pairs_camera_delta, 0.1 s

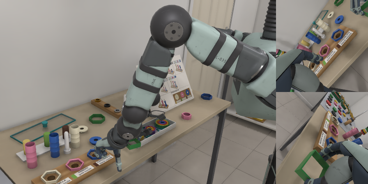R -26 207 1124, -6 93 36, -85 15 -51, 50, tips 13 6 105, 20 69 105, 5 69 105, -9 35 47. L -93 224 859, -4 92 38, 73 29 -62, 81, tips 12 9 104, 20 -87 105, 5 -88 105, -8 -34 55. Base. Camera 681, 5 -93 -38

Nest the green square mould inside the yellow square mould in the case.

R: position x=+3 y=-14 z=+7 rotation rx=-0.4 ry=+9.0 rz=+3.3 grip=-15 thumb thumb_x=+0 thumb_y=+12 thumb_z=+0 index index_x=-1 index_y=-5 index_z=+0 middle middle_x=+0 middle_y=-5 middle_z=-1 ring ring_x=+0 ring_y=+1 ring_z=-1 | L: position x=+0 y=+0 z=+0 thumb thumb_x=+0 thumb_y=+0 thumb_z=+0 index index_x=+0 index_y=-2 index_z=+0 middle middle_x=+0 middle_y=+0 middle_z=+0 ring ring_x=+0 ring_y=+0 ring_z=+0 | base forward=+0 left=+0 turn_left=+0.0
